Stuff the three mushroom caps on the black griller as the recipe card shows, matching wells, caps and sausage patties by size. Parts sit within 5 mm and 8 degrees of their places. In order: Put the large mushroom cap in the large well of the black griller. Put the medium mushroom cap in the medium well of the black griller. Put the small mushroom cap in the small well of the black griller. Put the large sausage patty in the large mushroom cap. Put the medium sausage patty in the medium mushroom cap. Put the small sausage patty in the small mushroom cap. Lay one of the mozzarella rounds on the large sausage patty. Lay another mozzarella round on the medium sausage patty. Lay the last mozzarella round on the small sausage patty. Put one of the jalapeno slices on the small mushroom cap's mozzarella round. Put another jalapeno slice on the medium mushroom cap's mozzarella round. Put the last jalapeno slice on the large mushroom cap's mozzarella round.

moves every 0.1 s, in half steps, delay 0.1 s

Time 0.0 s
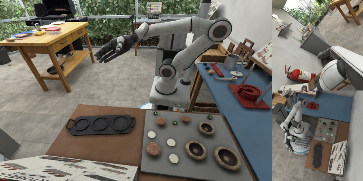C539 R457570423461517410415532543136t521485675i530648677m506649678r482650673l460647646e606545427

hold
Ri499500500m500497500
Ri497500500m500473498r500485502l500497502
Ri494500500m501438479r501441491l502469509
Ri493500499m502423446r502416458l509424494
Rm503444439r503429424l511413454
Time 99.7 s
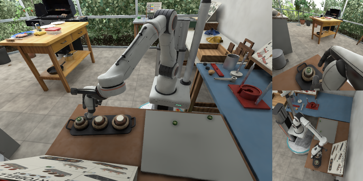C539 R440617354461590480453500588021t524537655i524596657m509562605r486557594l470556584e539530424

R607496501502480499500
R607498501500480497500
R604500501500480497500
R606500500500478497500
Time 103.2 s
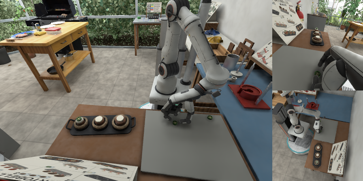C539 R547638352486590459405500532016t524540655i524594657m509562605r486557594l470556584e554524449

R498514501t500501500i500495500
R498506501i500495500
Rt499500500i500495500
Rt500503500i501494500
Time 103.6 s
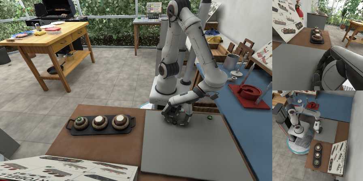C539 R547641352486590459405500532010t525544655i525588657m509562605r486557594l470556584e555524447

Rt500504499
Rt500501499i500499499
R500498500t500502498i500497498m500500498r500501498l500500498
R500496500t500503498i500496497m500500495r500500496l501500496
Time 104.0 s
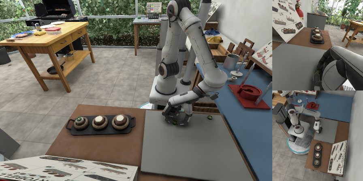C539 R547641352486590459405500532008t524544655i525586657m509562605r486557594l470556584e555524447

R498490501r500500496
R498482501t501505498i501495498m500500495r500500496l501501496
R497468500499502498500m500500496r500500496l501501496
R494452499500506500500m500500496r500500496
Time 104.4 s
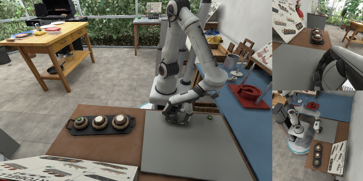C539 R547638352486590459405500532007t524545654i525585656m509562599r486557589l470556579e554524450

R481438501500510500500t501505498m500500496r500501496l500501497
R464432501500512500500t501506498i501495498m500500496r500501496l500501497
R440438502500516500500m500500496r499501496l500501497
R417448501500520500500t501507498i501494498m500500496r499501496l500501497
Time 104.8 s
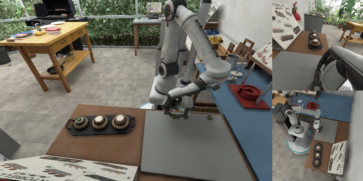C539 R542625352484590460408501539007t525545654i526585656m509562594r487557584l470558575e551525457

R402466502500520503500m500501497
R398480502500522503500m500501497r500502498l500501498
R396492504500524503500
R395498502500526503500
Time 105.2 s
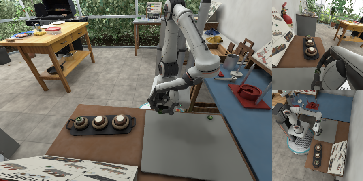C539 R521618353479591463415502553007t525545655i526585657m509563590r486559580l469559572e553525457

R392500502500526503500m500501500r499502499
R395500502501526504500
R395500505501526504500
R394500503501526504500
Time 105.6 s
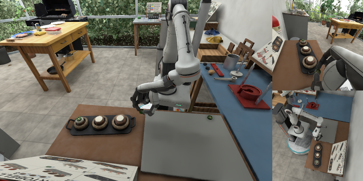C539 R497618353473591468426501568008t525545655i526585657m509564589r486561580l469559572e554524448

R394502503500526503500
R395504502500524503500
R394504503501522504500
R396506504501522504500
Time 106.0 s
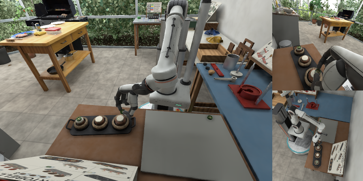C539 R474619354467591474440501580008t525545655i526585657m509564589r485561579l469559572e549526436

R398512502500520503500
R408518503500516503500
R425524505500514503500
R444528504500510503500
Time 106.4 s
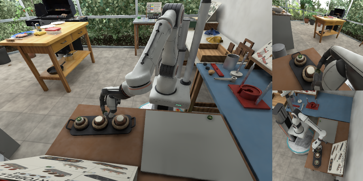C539 R452622354464591479451501587008t525545655i526585657m509564589r485561579l469559572e540529425

R467526502500506503500
R486522501
R496512501500502503500
hold
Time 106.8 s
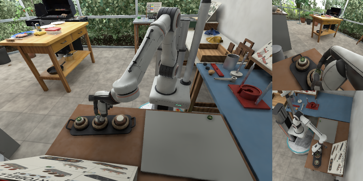C539 R446627354463591481455501589008t525545655i526585657m509564589r485561579l469559572e537531421

hold
hold
hold
R503510500t500505498i500495498
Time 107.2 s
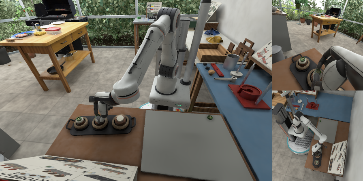C539 R446627354462590481455500589008t525545655i526585657m509564589r485561579l469559572e537531421

R504520502t500502499i500498499
R504516502501498502500t500499500i500501500
R501506502
Rt500498500i500502500
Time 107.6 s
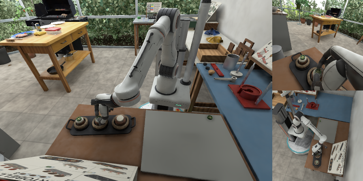C539 R446630354461590481454499589010t524544655i525586657m509564589r485561579l469559572e537531420

Rt500497500i500503500
R501500502t500495501i499506500m500499502r500499502l500499502
Rt500496500m500499508r501496504
Rt500499500m500497511r500497508l500499506
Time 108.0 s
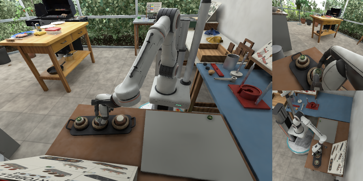C539 R446631354461590481454499589015t525540655i524592657m509563592r486559582l469558573e537531420

Rt500501500m500498510r500499506l502496506
Rm500500508r500500504l501498507
R502498503r500500503l500501504
Rr500500503l500501504
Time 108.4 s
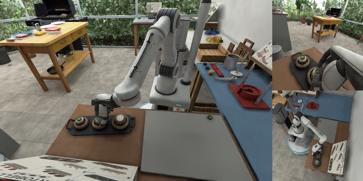C539 R447631354461590481454499589015t525541655i524593657m509562604r486557588l469556581e537531420

Rm500500502r500500503
Rr500500503l501499503
Rr500500503
R500494500t499496499i499504499
R500488500
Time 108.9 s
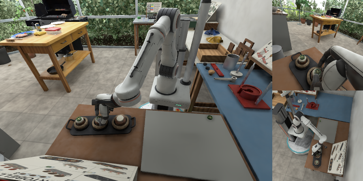C539 R447631354461590481454499589015t525541655i524593657m509561606r486557593l470556585e537531420

R504474502t499496500
R507460503500496500500i500501500
R524450502500492500500
R550450504500488500500
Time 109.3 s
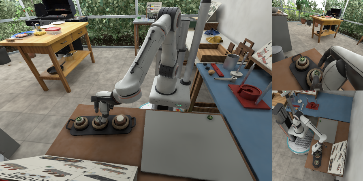C539 R448624354462590480453499588021t524537655i524597656m509562606r486557593l470556585e540529424

R575458505500486500500
R594470506500482500500
R604482506500480500500
R606490507499478498500
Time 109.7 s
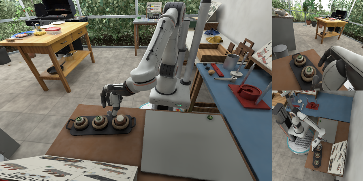C539 R466616355464590475442499582021t524536655i524597656m509562606r486557593l470556585e550525438

R608498506500476497500
R606500507500474497500
R605500505500474497500
R608500506500472497500
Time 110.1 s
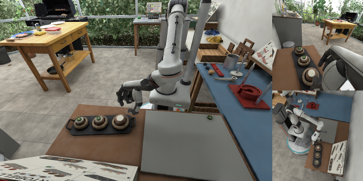C539 R489615356469590469428499570021t524536655i524597656m509562606r486557593l470556585e555524453

R607500504500472497500
R607500504500472497500
R607500504502470496500
R605502505502470496500
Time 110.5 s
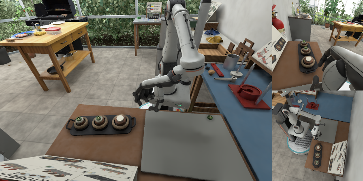C539 R514615357475590463415498553021t524536655i524597656m509562606r486557593l470556585e553526464

R607502504501470494500
R604500504499470496500
R604500504500470497500
R604502504502470496500
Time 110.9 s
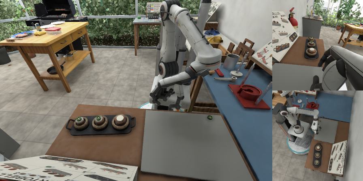C539 R538615358484590459406498533021t524536655i524597656m509562606r486557593l470556585e546527469

R606502502501470494500
R606500502501472494500
R606502502502472496500
R607508501502472496500
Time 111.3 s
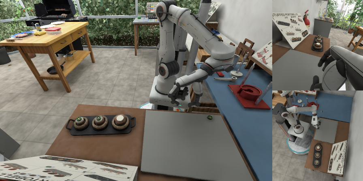C539 R561615359493590457401498513021t524536655i524597656m509562606r486557593l470556585e542527465

R606516502502474496500
R603526502500476497500
R596538502500476497500
R580552501501478494500
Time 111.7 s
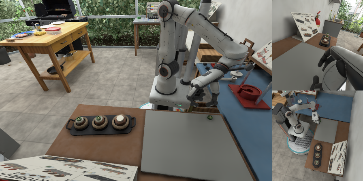C539 R585620360500590457400498495021t524536655i524597656m509562606r486557593l470556585e547525455

R560560501501482494500
R537560500502486496500
R518550501502488496500
R506536501
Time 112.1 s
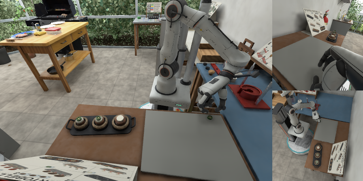C539 R597633360506591458401499484021t524536655i524597656m509562606r486557593l470556585e554524449

R500522500500496497500
hold
R498500501
hold
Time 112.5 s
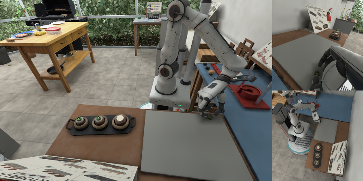C539 R598637360508590458402500481021t524536655i524597656m509562606r486557593l470556585e555524449

hold
hold
R497500500
R496500498
hold
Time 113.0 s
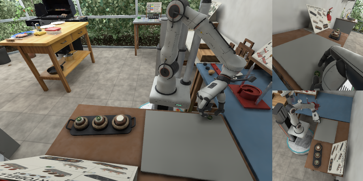C539 R597637360508591458402500481021t524536655i524597656m509562606r486557593l470556585e555524449

hold
hold
R498512501t501506499i501495500
R498522501
R498522501t500505500i500495500
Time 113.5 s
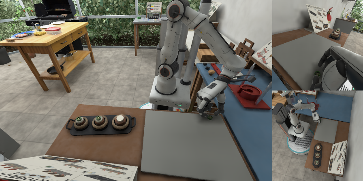C539 R597639360508591458402500481017t524539654i524594656m509562606r486557593l470556585e556524448

R498514501i500495500
Ri500495500
Rt500501500i500495500
R497498500t500503500i500495500
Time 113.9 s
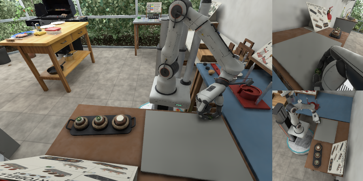C539 R597641360508590458402500481011t524543655i525588656m509561606r486557593l470556585e557524447

Rt500504500i500495500
Rt500499500i500499500
Rt501501499i501498499m500500499l500500499
R498496501t501504498i501496498m500500496r500500496l501500496
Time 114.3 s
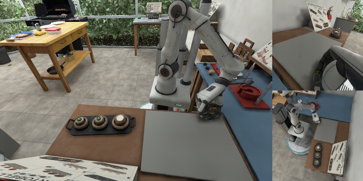C539 R597641360508591458402500481009t524543655i525586657m509561606r486557593l470556585e557524447

R500490500t501506497i501495497m500499495
R500482500m500500495r500500496l501501496
R497468500501504502500t501506498i501494498m500500495r500500496l501501496
R493452500501506502500m500500495r500500496
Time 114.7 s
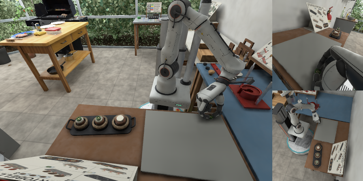C539 R597639360508591458402500481007t525545654i526585656m509561600r486557589l470556580e555524448

R483436500500510500500m500500496r500501496l500501497
R467428499500514500500m500500496r500501496l500501497
R442434498500520500500m500500496r500501496l500501497
R419444497498524501500t500507498m500500496r499501496l500501497
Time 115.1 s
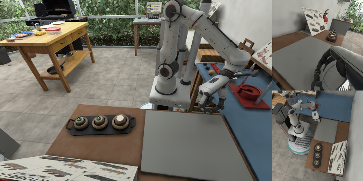C539 R592625360505591458401500489007t525545654i526584657m509561594r486558584l470558576e548525454

R403462496498526501500
R398480495498526501500i501494498m500502498r499502498l500501498
R394492498500528503500
R394498498500530503500
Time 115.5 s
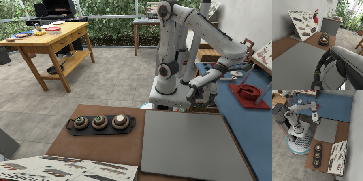C539 R571618359498591458400501508007t524545655i526584657m509562591r486559580l469559573e544526463

R394500498500532503500m500501499r500502499
R393500496500532503500
R393500496501532504500
R393500496499532506500
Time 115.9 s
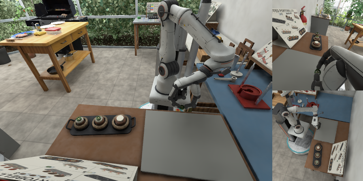C539 R547617358489591460405502530007t524545655i526584657m509564589r486561580l469559573e547526466

R396500496498532504500
R394500498500532503500
R393500496501532504500
R393500496501532504500
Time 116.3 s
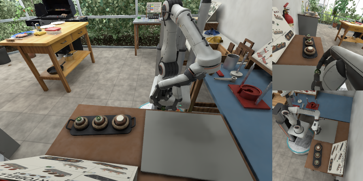C539 R524617357480591464414501550007t524545655i526584657m509564589r486561580l469559573e552525462

R393502496501530504500
R393504496500528503500
R396506496500526503500t502507498
R396508496501526504500
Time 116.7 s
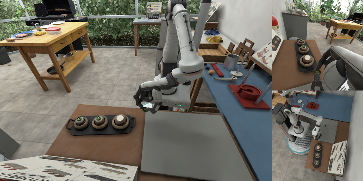C539 R501618356473591469426501567007t524545655i526584657m509564589r486561580l469559573e554524451

R399514497501524504500
R406522497498520504500
R424528498498516504500
R447530499501512504500
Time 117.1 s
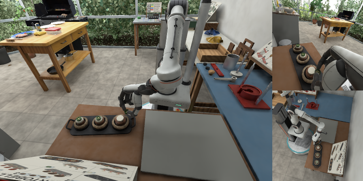C539 R480621355468591474438501578007t525545655i526584657m509564589r486561580l469559573e551525438

R468530501501508504500
R486526501500504503500
R497514502
hold
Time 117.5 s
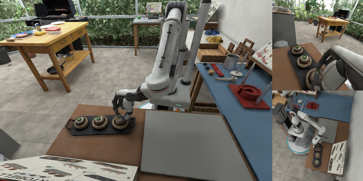C539 R474627355466591476442500582007t525545655i526584657m509564589r486561580l469559573e549526433

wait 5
R501500502
hold
hold
hold
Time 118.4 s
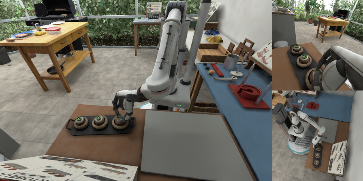C539 R474628355465591476442500582007t525545655i526584657m509564589r486561580l469559573e549526433

R501508502t500503498i500497498
R501516502499502498500t499500500i500499500
R500516500t500499500i500501500
R500508500t500498500i500502500
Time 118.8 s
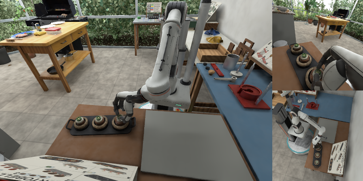C539 R474630355466591476443500582008t524545655i526584657m509564589r486561580l469559573e548526432

Rt500497500i500503500
Rt500496500i500503500
Rt500495500i499507500m500499506r500497504l501498503
Rt500498500m500499508r500496505l501496505
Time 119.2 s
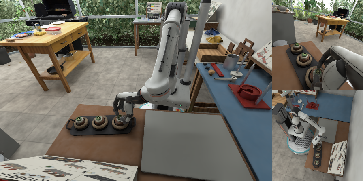C539 R474631355466591476443500582014t525541655i526589657m509564591r486560580l469559573e548526432

Rt500500499i499503499m500500508r500497509l501497508
R501496502m500500508r500499506l500499505
R501490502t500501500m500499507l501500503
R500480500m500499506r500500503l501500502
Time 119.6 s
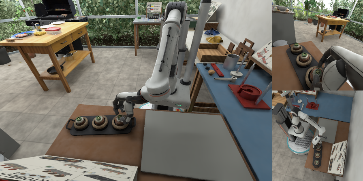C539 R474630355466591476443500582015t525541654i525592656m509562602r486557589l469556580e548526432

R498464501r500500503l501500502
R500446500500498500500t499496500i499504500r500500503l500500503
R504428502500494500500t498490501i498510501r500500503
R508414501500492500500t495486510i497514511l500500502
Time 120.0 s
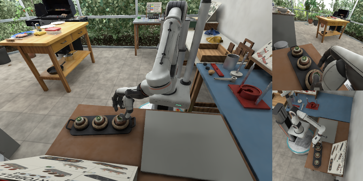C539 R475619355466591475441501581021t524537655i524596657m509562605r486557592l470556583e550525438

R517406503500488500500t497486517i498516521
R533406501500486500500t499485518i499512517
R558418502500484500500t503486511i500514509
R577444504501484502500t501491505
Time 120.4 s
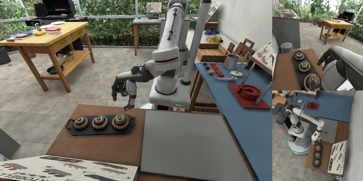C539 R483599355469591471433501574050t522517675i521616677m509562605r486557594l470556584e554524450

R587472504501486502500t501496501
R591492503500488500500t501497501
R578502502499490498500t499497500
R558504502500494497500
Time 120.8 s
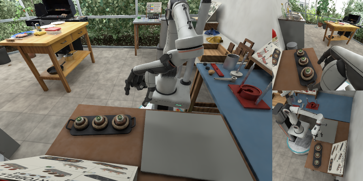C539 R501595356471590468426500567059t523512677i521622678m509562605r486557594l470556584e555525459

R541504502500496497500
R528502502
hold
hold
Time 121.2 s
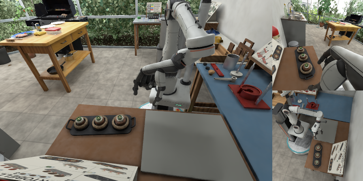C539 R508595356472590468425500566060t521511676i521622678m509562605r486557594l470556584e554525460

hold
hold
hold
hold
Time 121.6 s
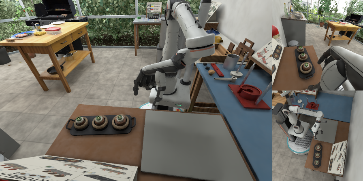C539 R508595356472591468425500566060t521511676i521622678m509562605r486557594l470556584e554525460

hold
hold
hold
hold
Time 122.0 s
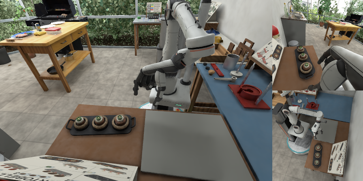C539 R508595356472591468425500566060t521511676i521622678m509562605r486557594l470556584e554525460

hold
hold
hold
hold
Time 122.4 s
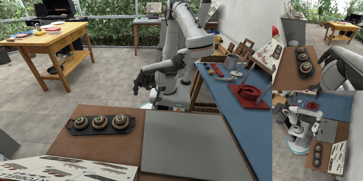C539 R508595356472591468425500566060t521511676i521622678m509562605r486557594l470556584e554525460

done
